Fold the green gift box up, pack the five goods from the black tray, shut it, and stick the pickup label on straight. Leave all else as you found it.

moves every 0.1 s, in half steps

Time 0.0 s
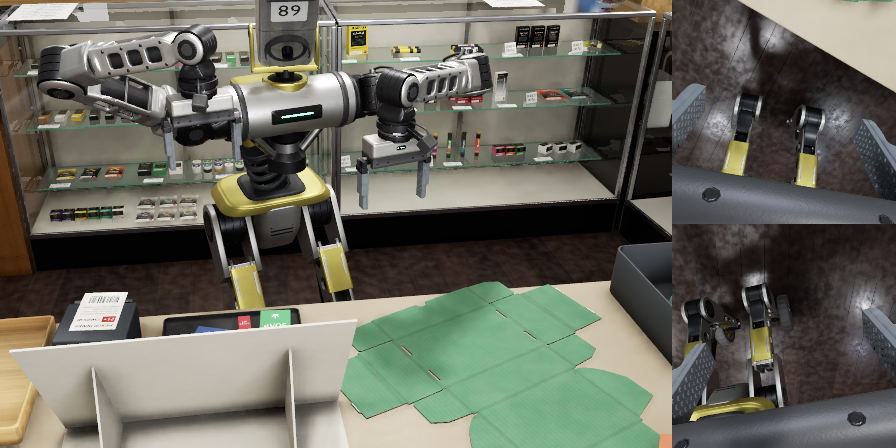C528 R440639568500600500408500460110e374603590 L528657564500600500408500460110e569614622

hold
R500496500 L500496500
R500486500e500486500 L500486500e500486500
R500472500e500472500 L500472500e500470500
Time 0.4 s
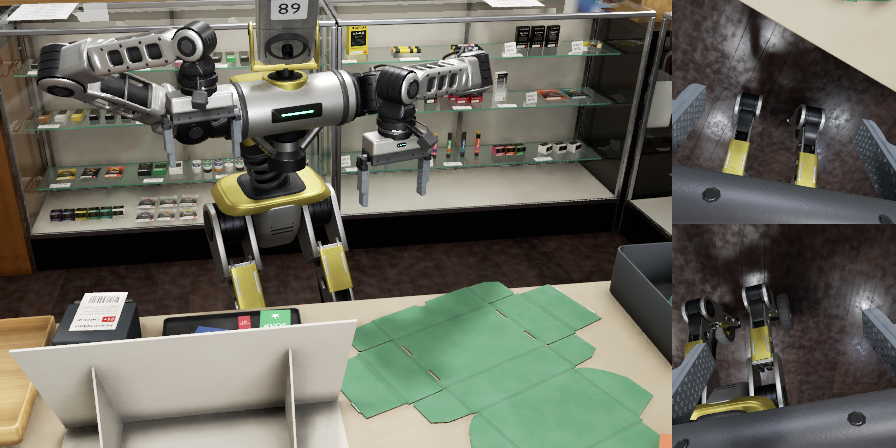C528 R441637568500600500408500460110e374602590 L528655564500600500408500461110e569613622

R500460500e500462500 L500460500e500462500
R500452500e501458501 L500452500e497458500
R500456500e501458501 L500454500e497458500
R500460500e500462500 L500460500e500462500
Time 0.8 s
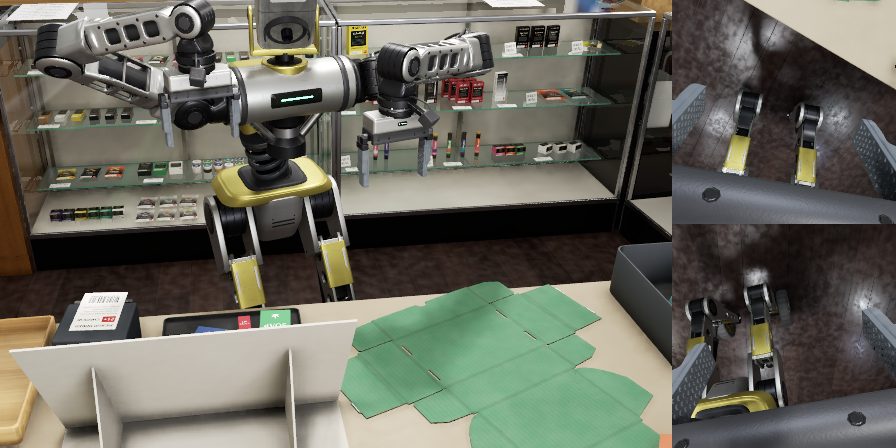C528 R440627568500600500408500460110e375593590 L528645564500600500408500460110e569603622

R500462500e500462500 L500462500e500462500
R500462500e500462500 L500462500e500462500
R500464500e500462500 L500464500e500462500
R500462500e500462500 L500464500e500462500
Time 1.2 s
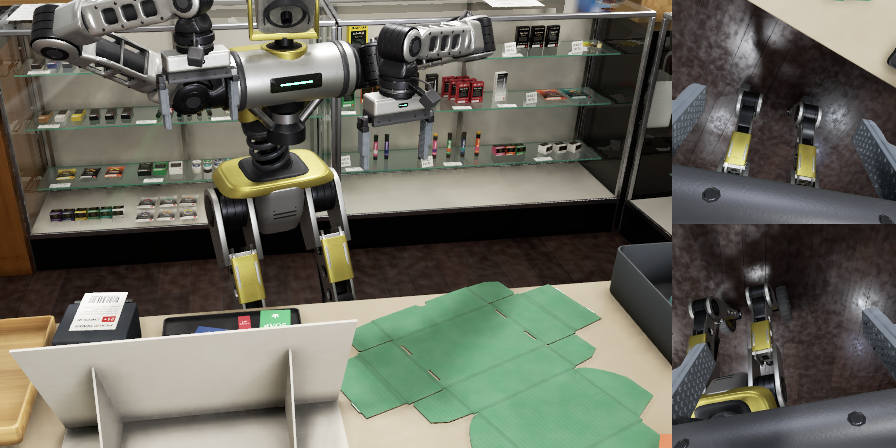C528 R440619568500600500408500460110e375585590 L528637564500600500408500460110e569595622

R500462500e500462500 L500462500e500462500
R500462500e499462499 L500462500e500462500
R500460500e500460500 L500460500e500460500
R500460500e500460500 L500460500e500460500
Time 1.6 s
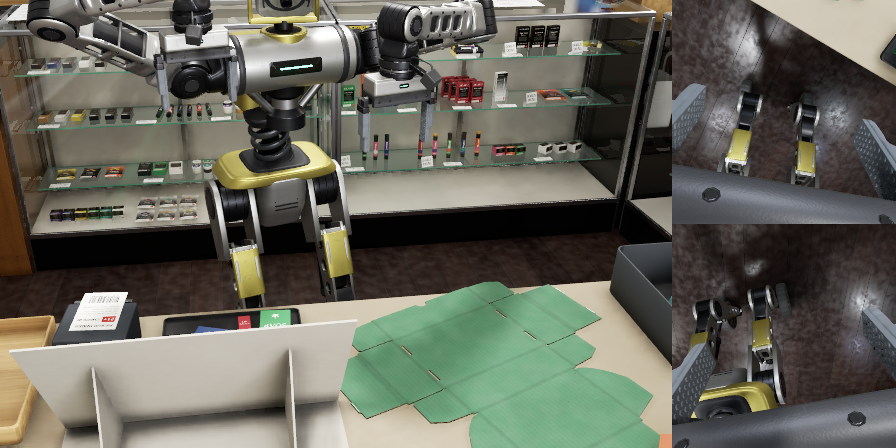C528 R440610568500600500408500460110e375576590 L528628564500600500408500460110e569586622

R500462500e500460500 L500462500e500462500
R500470500e499464499 L500468500e503464500
R500480500e496472499 L500480500e503472500
hold
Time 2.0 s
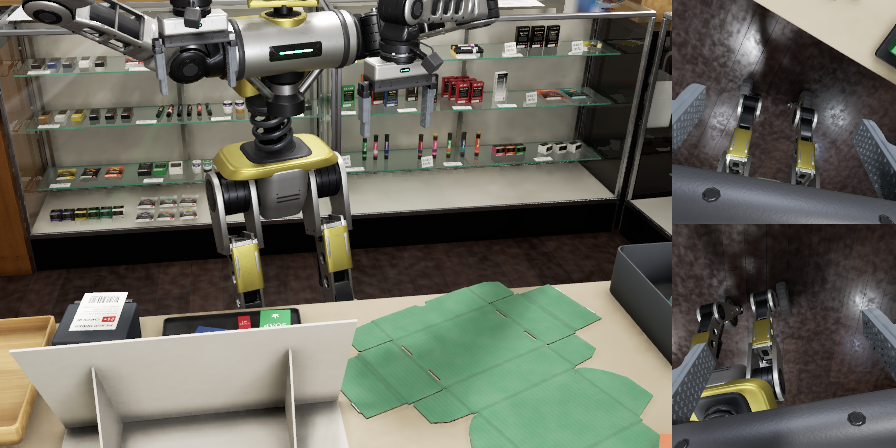C528 R440604568500600500408500460110e374568590 L528622564500600500408500460110e569579622

hold
hold
hold
hold
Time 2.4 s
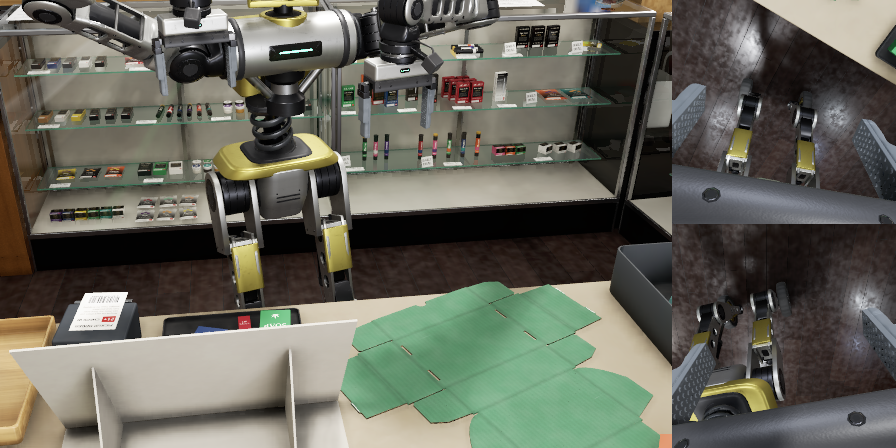C528 R440604568500600500408500460110e374568590 L528622564500600500408500460110e569579622

B500500502
B500500509
B500500521
R503500500 B500500535
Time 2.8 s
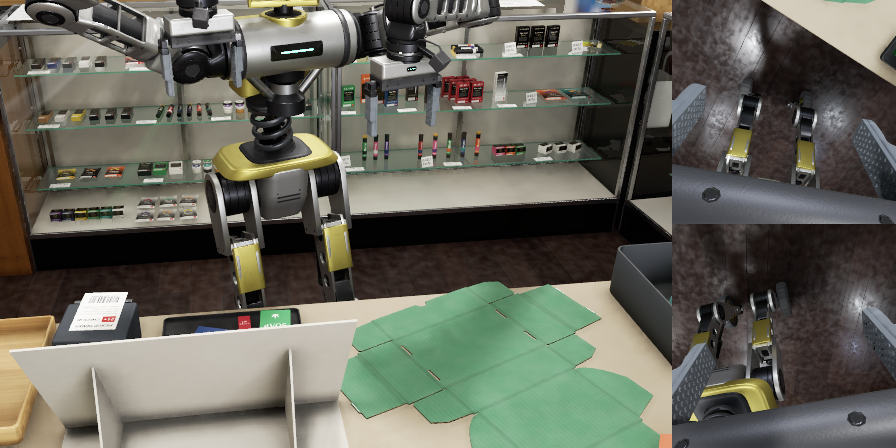C528 R445604567500600500410500456110e377568587 L532622567500600500410500456110e570579625

L503500500 B500500547
L504500501 B500500557
B500500565
B500500570
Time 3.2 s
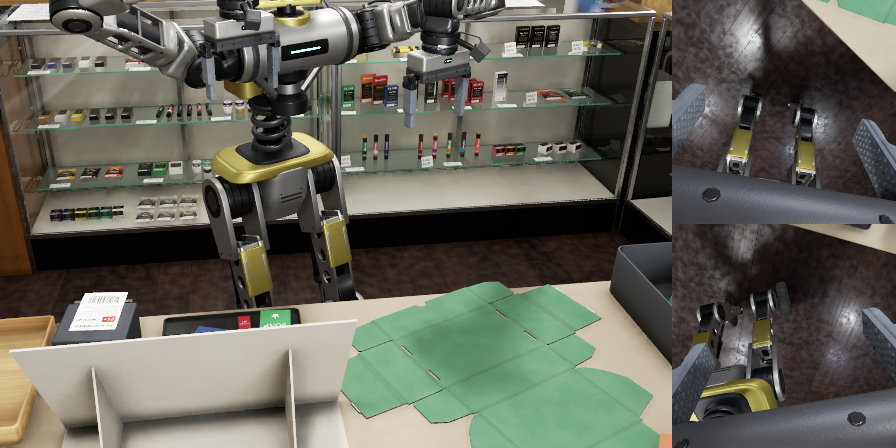C528 R463604564500600500419500441110e391568572 L549622580500600500419500441110e576579643

B500500573
B500500573
B500500571
B500500566
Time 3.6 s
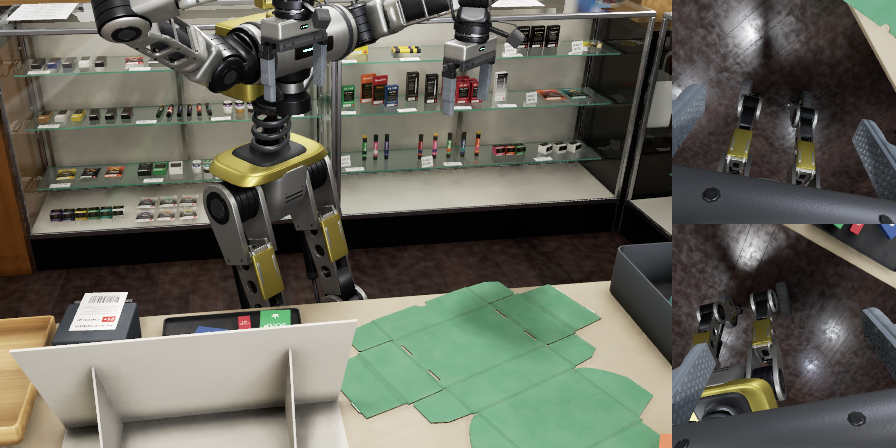C528 R486604565500600500435500424110e414568557 L566622600500600500434500424110e578579667

R500500500 B500500558
B500500548
B500500537
L499500499 B500500524
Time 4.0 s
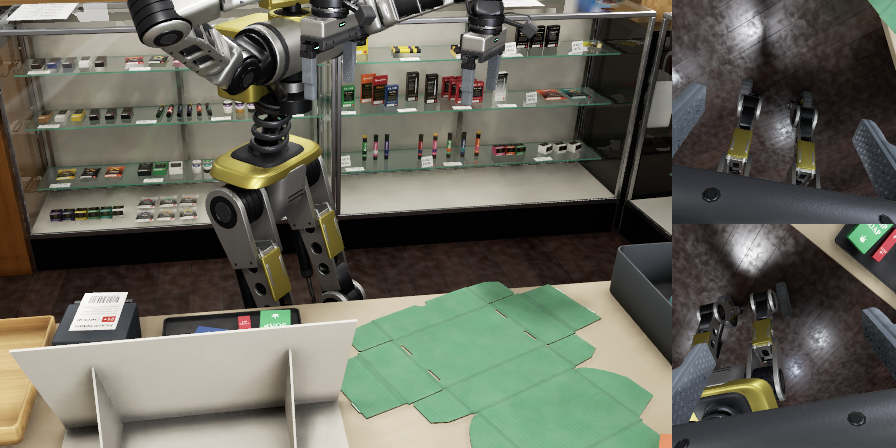C528 R499604569500600500445500416110e431568550 L574622614500600500445500416110e577579684

B500500511
R496500499 L497500497 B505500502
B515500499
R503500497 B527500500
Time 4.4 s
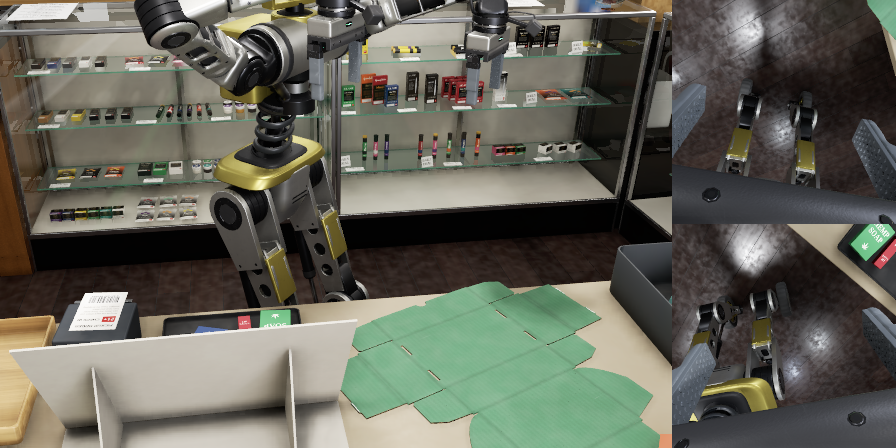C528 R502604567500600500446500416110e435568548 L577622612500600500446500416110e578579684

B539500501
B549500501
B556500500
B560500500
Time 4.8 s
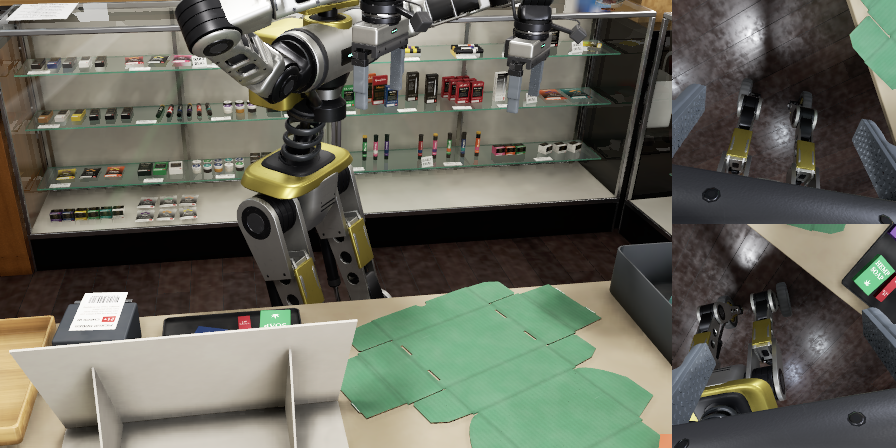C528 R522604555500600500446500416110e452568537 L596622601500600500446500416110e595579673

B563500500
B563500500
B561500500
B556500500
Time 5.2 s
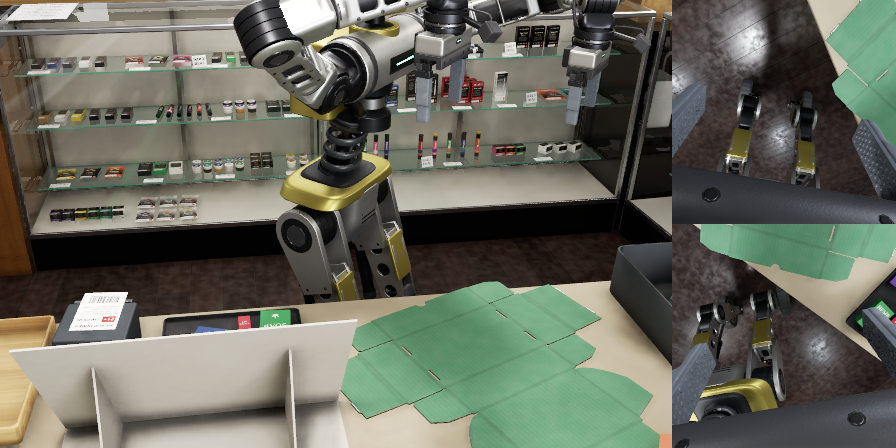C528 R546604540500600500446500416110e476568522 L620622586500600500446500416110e619579659

B549500500
L499498501 B539500501
B528500501
B517500500
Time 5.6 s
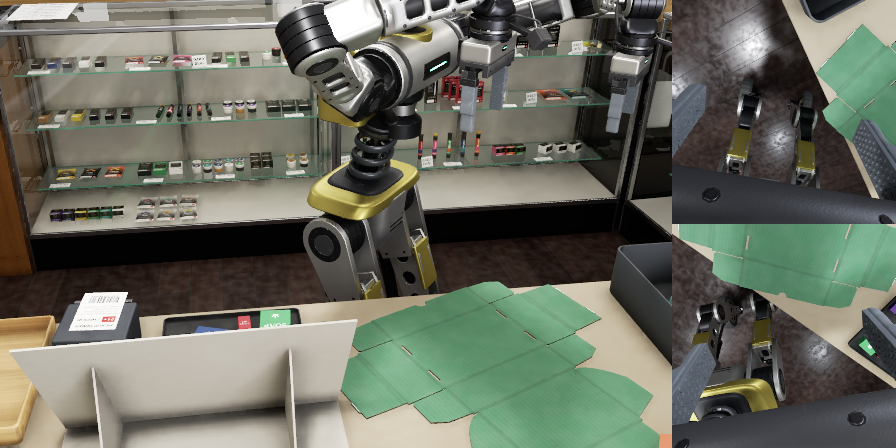C528 R559604531500600500447500416110e491568512 L633622577500600500446500416110e634579649

B506500498
B500500493
B499500483
B500500472
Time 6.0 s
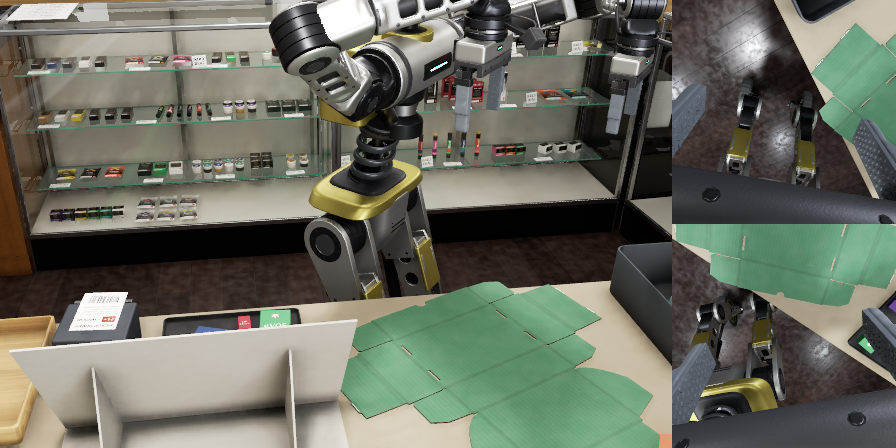C528 R556604530500600500443500417110e490568513 L631622574500600500443500418110e636579646

R500502497 B500500462
L500500497 B500500453
B501500444
R497500500 L499500499 B501500437
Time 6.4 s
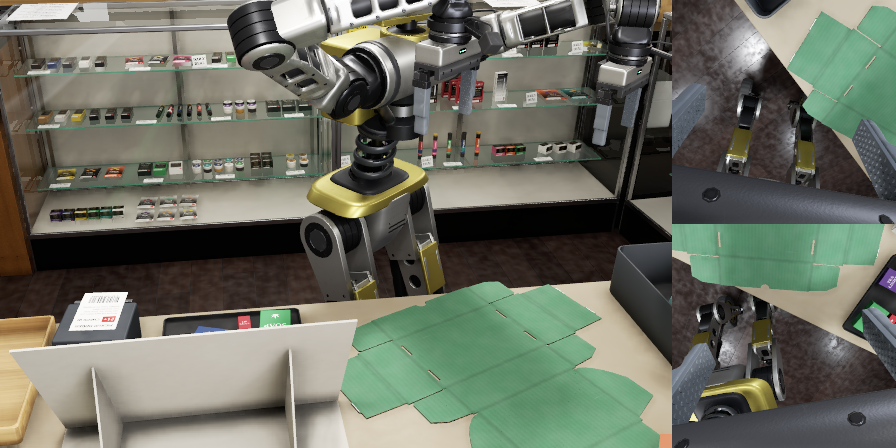C528 R540604527500600500431500427110e474568519 L622622558500600500431500427110e637579630

B500500431
B500500427
B500500424
L499500499 B500500423
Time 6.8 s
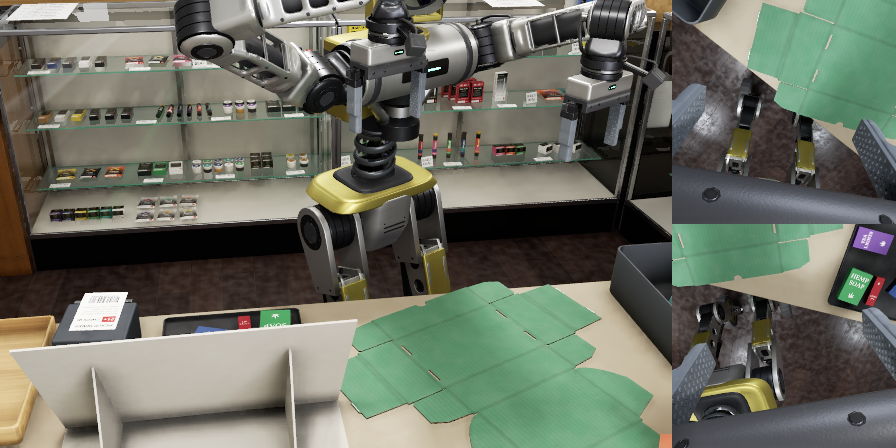C528 R517604527500600500417500445110e451568534 L604622538500600500417500445110e635579606

B500500423
B500500424
B500500427
B500500432
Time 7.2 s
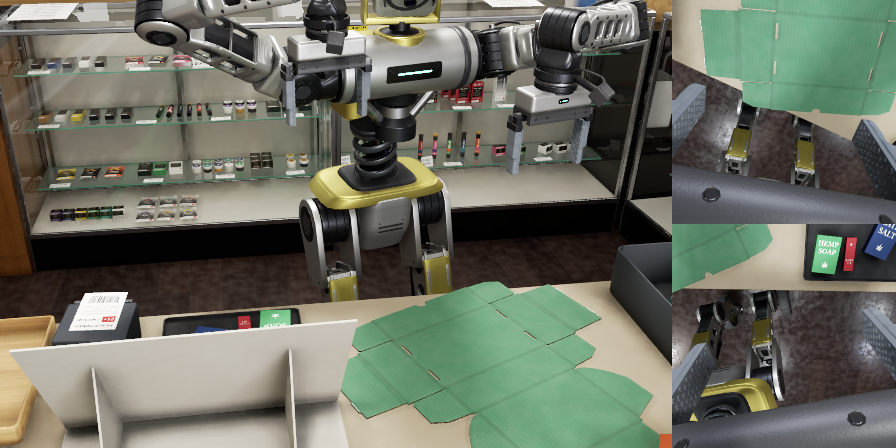C528 R495604532500600500406500465110e431568554 L581622523500600500406500465110e627579581

L501500501 B500500438
B500500444
B500500453
B500500462
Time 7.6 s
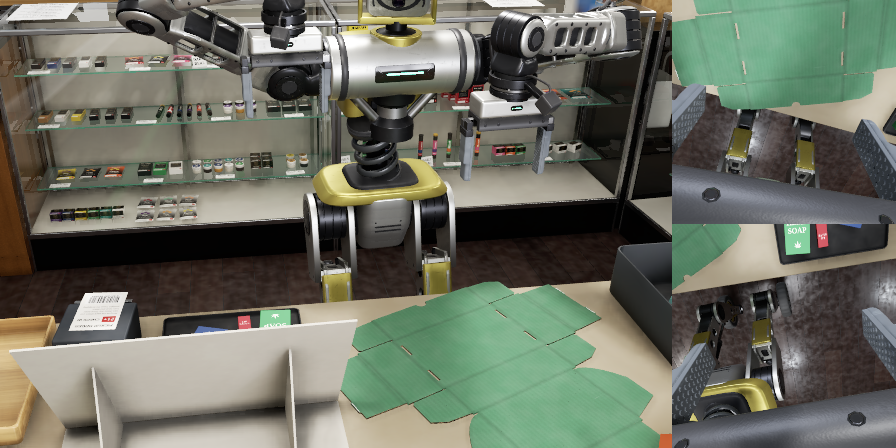C528 R480604539500600500402500481110e420568572 L564622516500600500402500481110e618579565

R503500500 B500500472
L503500500 B500500483
B500500493
R501500499 L503500500
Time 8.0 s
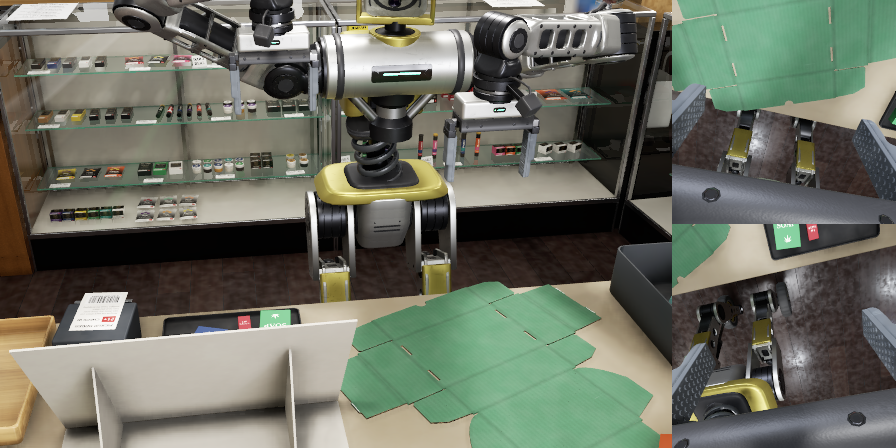C528 R476604541500600500401500485110e417568579 L559622515500600500401500485110e614579560

hold
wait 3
L497502500
L490504501501498504500
L482508504503494511500
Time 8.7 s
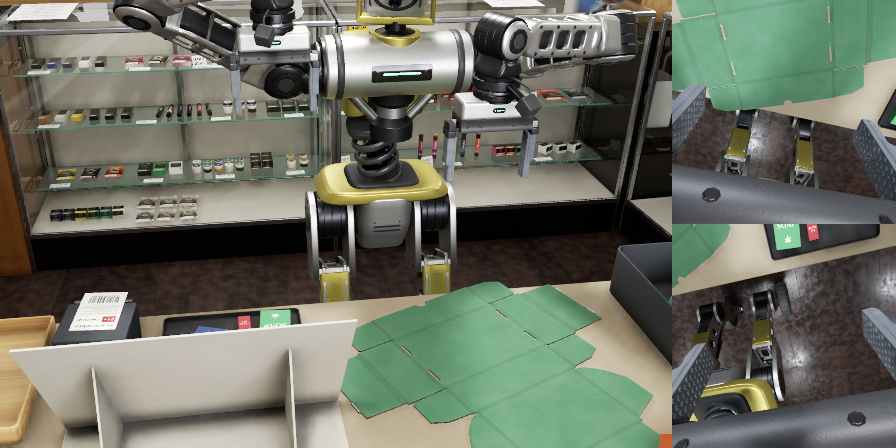C528 R476604541500600500401500485110e418568579 L559622515499600501401499485110e614579560

L470512507503490517500
L460516509506488523500
L451516513510484527500
L441516517513480532500e508520497
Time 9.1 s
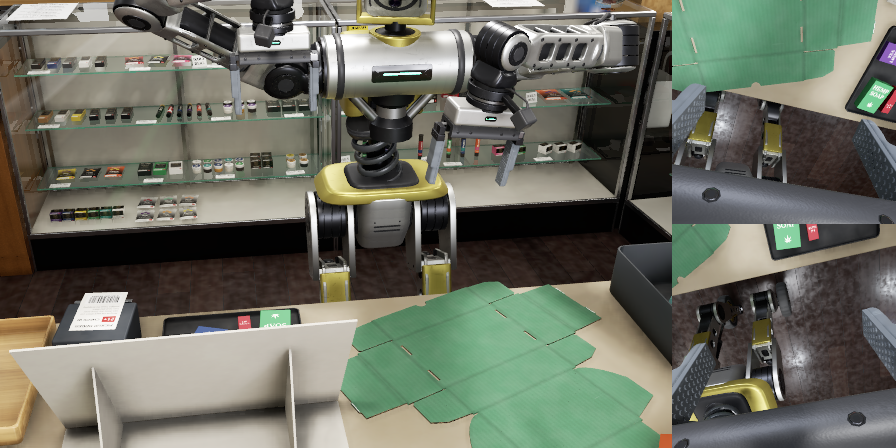C528 R476604541500600500401500485110e418568579 L550626517482598504405484475110e616583559

L434512521517476537500
L427506523521470541500
L422498524527466544500
L421488526534462548500
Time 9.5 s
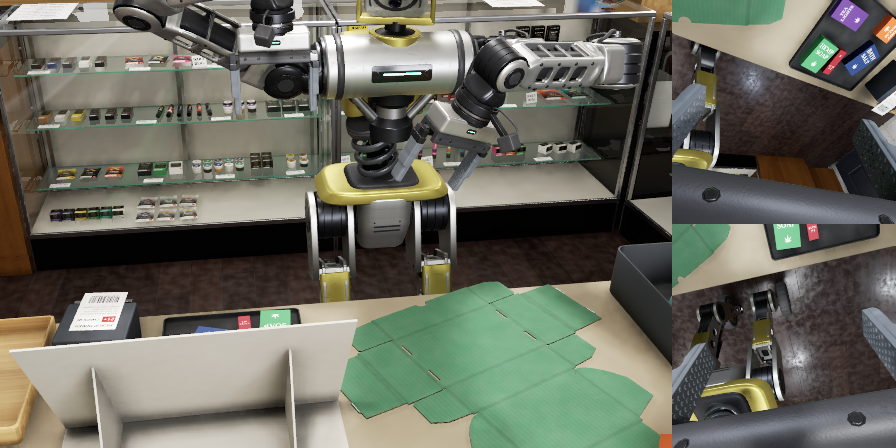C528 R476604541500600500401500485110e418568579 L534627522452587511421463451110e618590558

L419476524543458551500e517542500
L422466521550456552500e516540501
L431454516560452554500e517548503
L441444509569450555500e520556506
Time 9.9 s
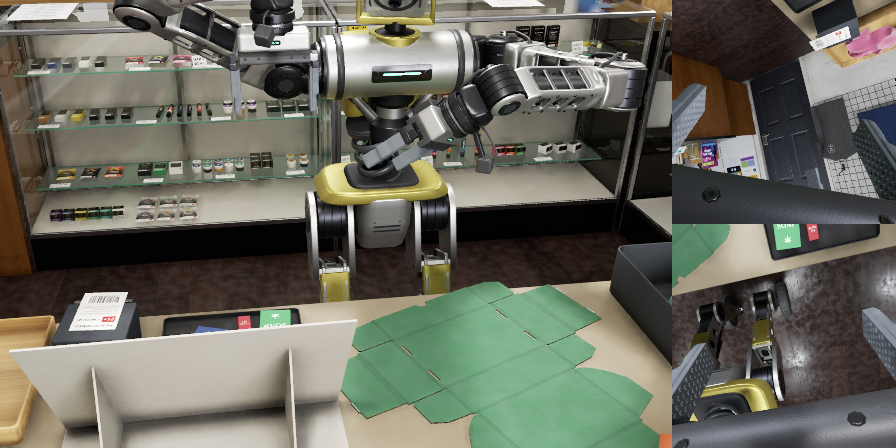C528 R476604541500600500401500485110e418568579 L517620526418556515460465415110e621600558

L453436496578452555500e514562506
L469434483586452555500
L486436469595454555500
L504442453602456556500
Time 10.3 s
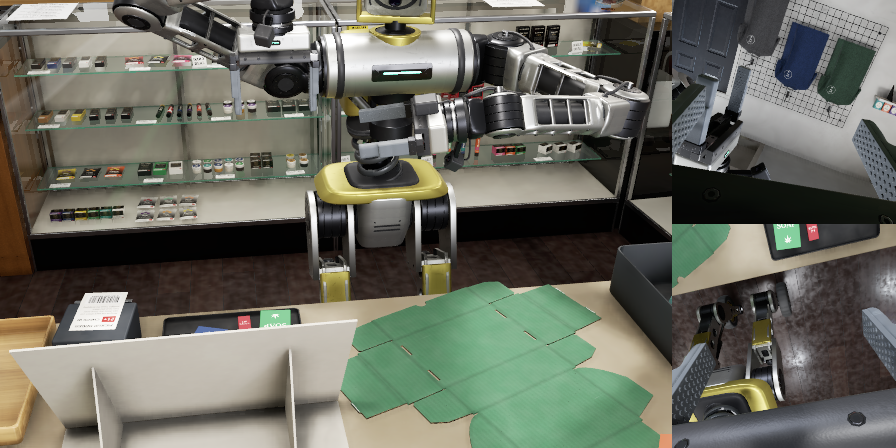C528 R476604541500600500401500485110e417568579 L510606523400510502500519402110e624612560

L522454441606458558500
L539472432610460559500
L554496426613464559500
L563522425615466561500
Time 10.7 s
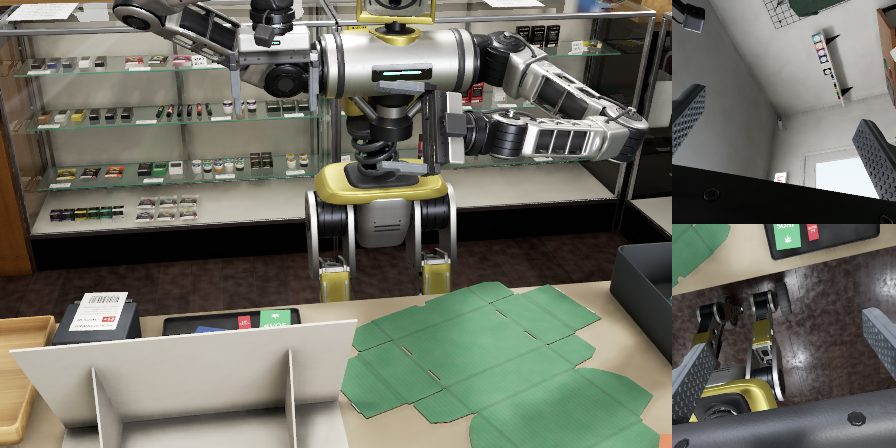C528 R476604541500600500401500485110e417568579 L518599508409479465499587450110e628625565

L573546426615466561500e513560532
L578572436615466561500e513556535
L580594450612464561500e513550538
L581614470609462561500e511546540
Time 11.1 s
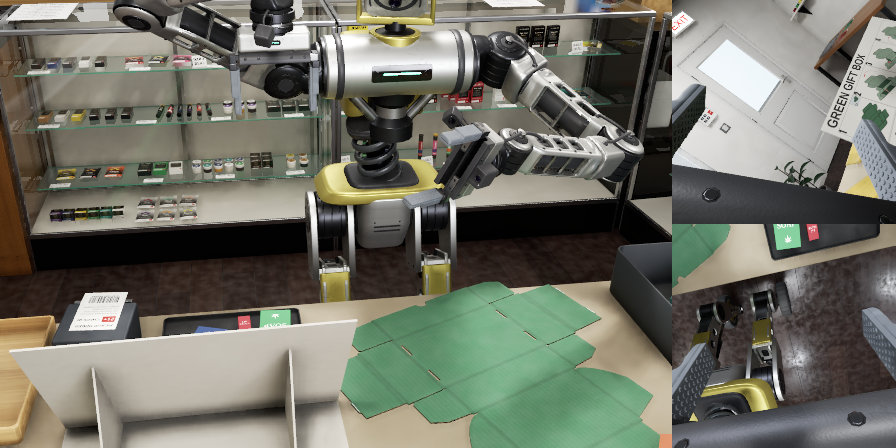C528 R476604541500600500401500485110e418568579 L535614495433489427457586527110e631637573

L578626490605460556500e510544541
L574636511601458552500e510540541
L569638530596456548500e510536541
L565636551592454541500e509532542
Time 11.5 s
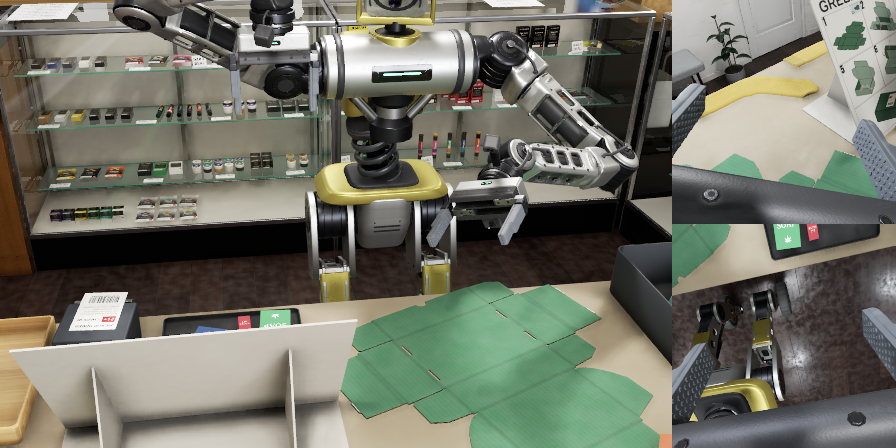C528 R476604541500600500401500485110e418568579 L551643497456529415418525551110e633646583

L560630568586452535500e509526540
L554620582581452530500
L548608593576454522500
L547594600571456517500
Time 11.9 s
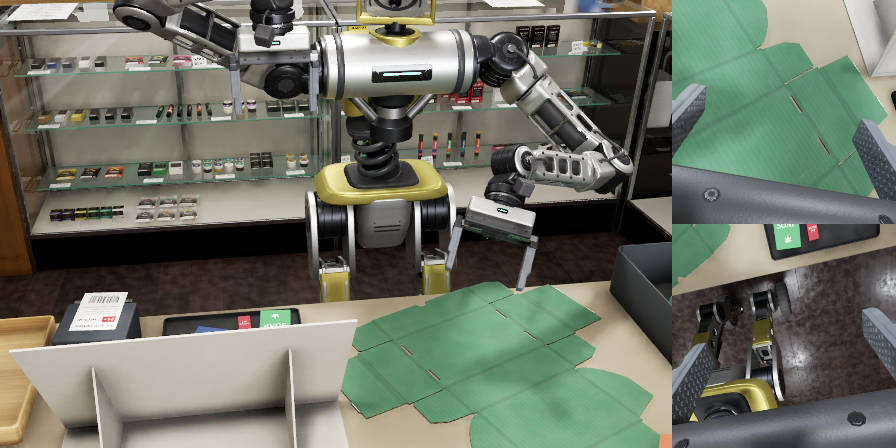C528 R476604541500600500401500485110e418568579 L563670515472569434404478519110e635652592

L541578603564460510500
L537564602558462504500
L536552598552464501500
L533540592545470500500
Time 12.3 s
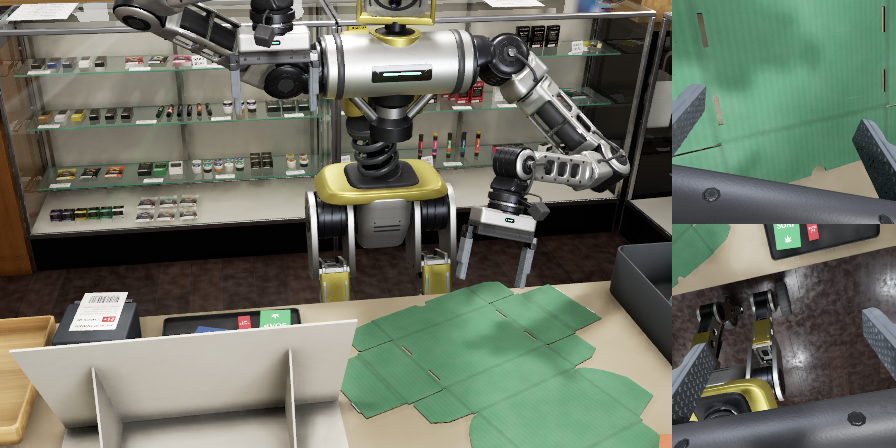C528 R476604541500600500401500485110e418568579 L571685538482591463406473478110e637654599

L528530582540474497500e503510525
L524522572535478496500
L521516561528482494500
L518510549523484494500
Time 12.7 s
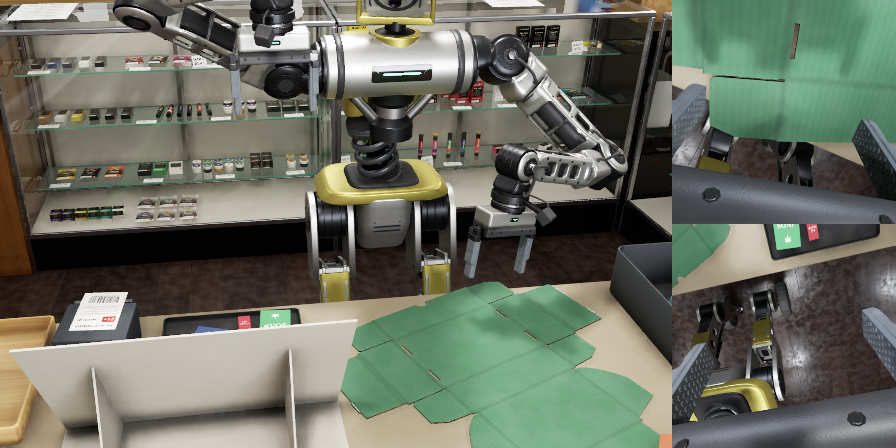C528 R476604541500600500401500485110e418568579 L577690555489598486412484456110e638655605

L514506540517488494500
L510504527513492496500
L506502514
hold
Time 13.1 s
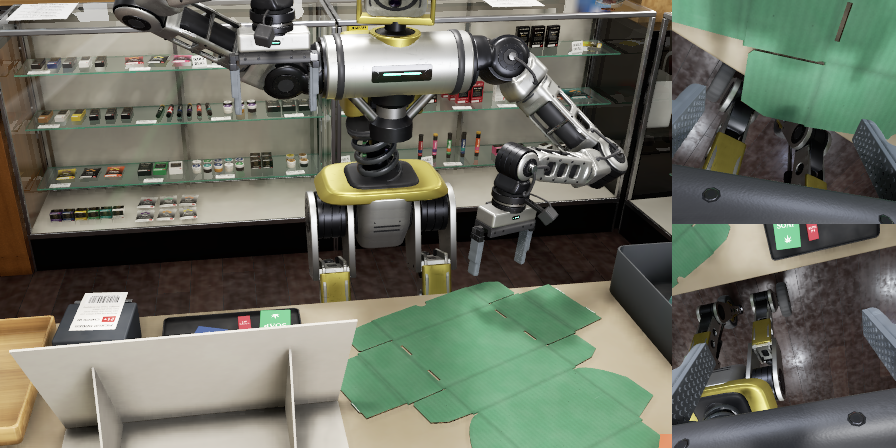C528 R476604541500600500401500485110e418568579 L579691561492600495415491449110e639655606

L500500500501500499500
L499500499
hold
hold
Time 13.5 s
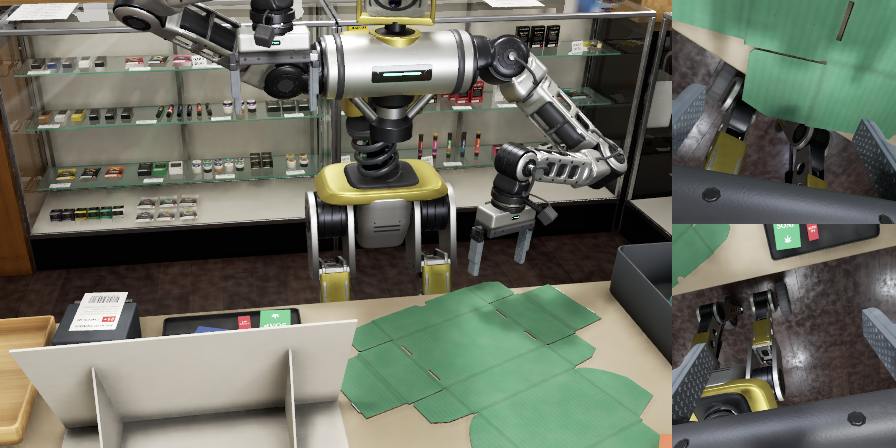C528 R476604541500600500401500485110e418568579 L579691561493600496415492449110e638656606

R503500500
R507502501501500496500
R514506503504502493500
R521508507506504489500
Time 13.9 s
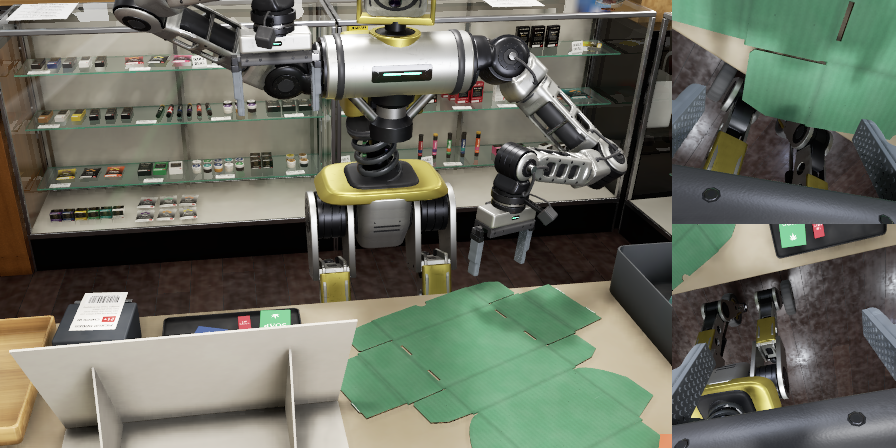C528 R478605541503600501401503486110e418568578 L579691561493600496414492449110e638656606

R530508507507504484500
R535510510510506482500e497514486
R542510514513508479500e497518483
R550508515517510475500e497520483
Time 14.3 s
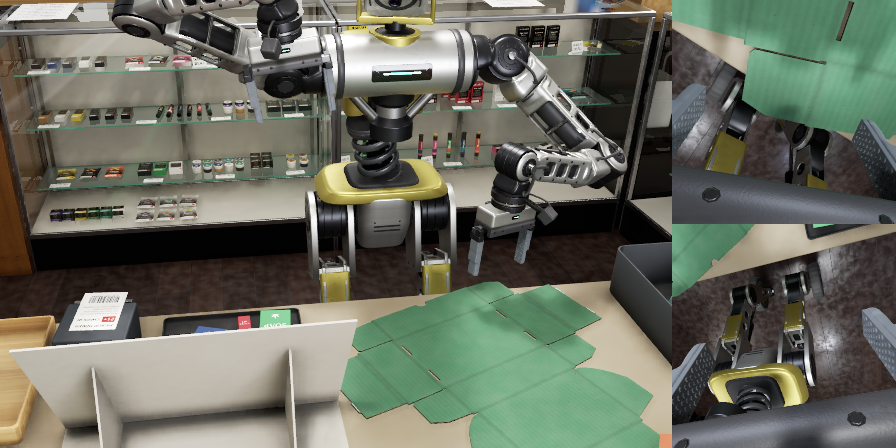C528 R486607544516598509402517491110e417571576 L579691561493600496414492449110e638656606

R555506518520512472500e497522483
R558502521523514469500e497524483
R561496524527516467500e494528483
R562488525531520466500e496530482
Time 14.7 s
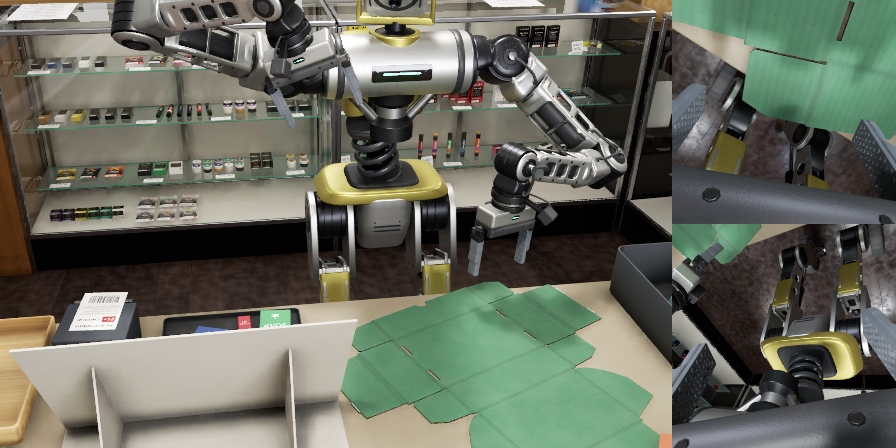C528 R498607548539589522408539506110e417576572 L579691561493600496414492449110e638656606

R564480524537522463500e494534483
R564472524542524463500e493538484
R559464520548528463500e493540487
R555454513554530463500e491538492
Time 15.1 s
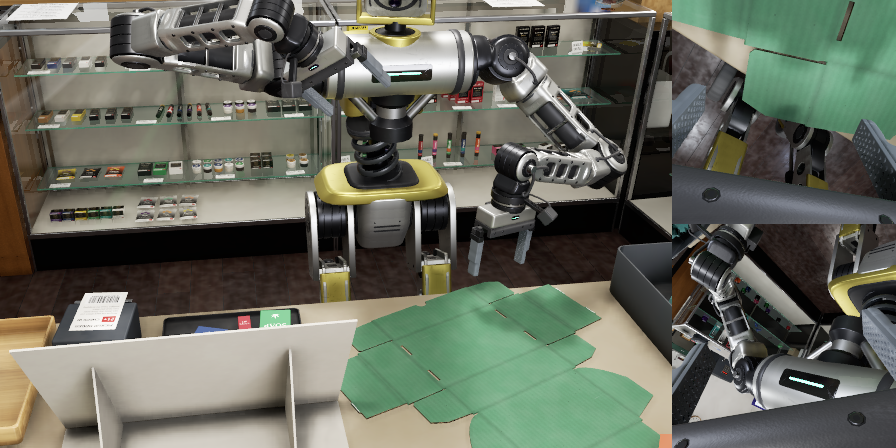C528 R512601554566565537425554538110e415584568 L579691561493600496414492449110e638656606

R550446504559532463500e493538493
R542440494565532466500e490546493
R532436484569534467500e492546497
R524436470576534469500e490546501
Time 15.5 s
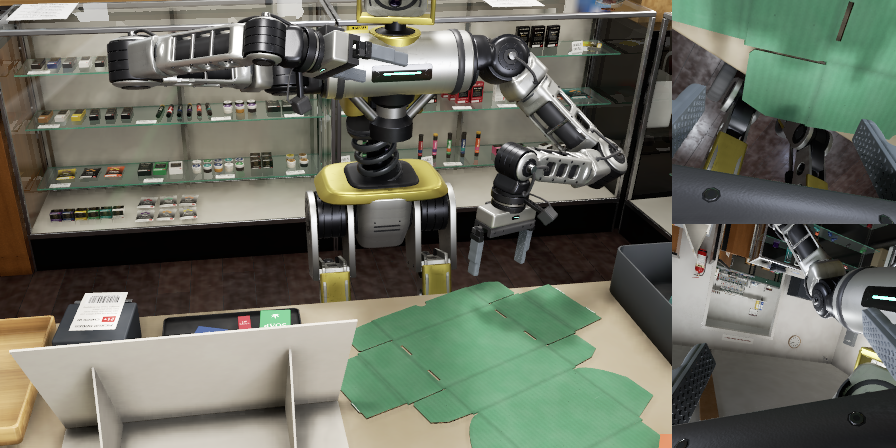C528 R522588553588526540452541578110e414593567 L579691561493600496414492449110e638656606

R511438455582534469500e492542506
R503444438586534470500e492538509
R497454418592536473500e489536511
R498474402598538476500e494532506
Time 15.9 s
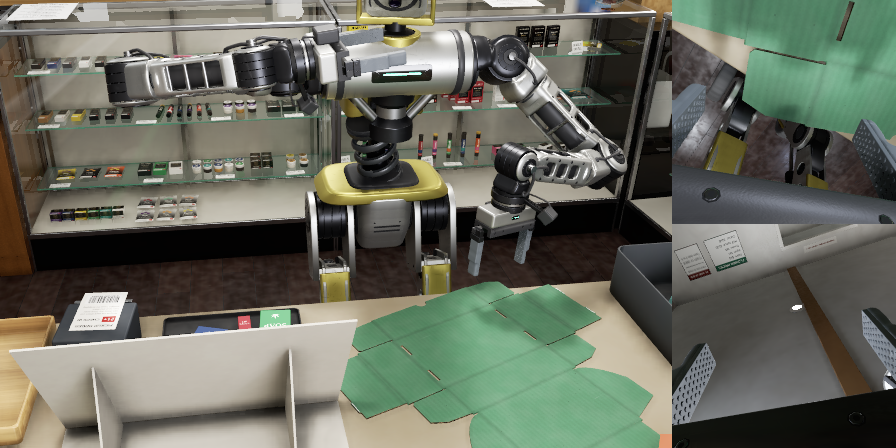C528 R523576539597485518480487597110e412601568 L579691561493600496415492449110e638656606

R501502394592540481500e496528501
R504526397586538487500e501522496
R503542404581538490500e507514493
R498556408576538491500e507514490
